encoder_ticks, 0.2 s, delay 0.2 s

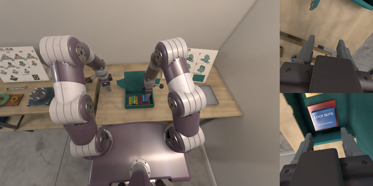R joints -16 35 15 111 1 16 -73, 408 -87 977, 3 1 -100, 100 -4 3, 64. L joints 2 29 11 108 0 31 -79, 447 201 1046, 2 0 -100, -98 -22 -2, 53. Torso joints 821. Base. Camera 9 -3 1680, 50 -3 -86, -6 -100 0
1865,2450,2221,3314,2062,2233,1218,64,2067,2383,2170,3273,2049,2399,1148,53,821,0,0,2048

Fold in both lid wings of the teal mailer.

1954,2306,2171,3370,2050,2348,1209,45,2015,2394,2148,3227,2051,2432,1123,41,821,0,0,2048
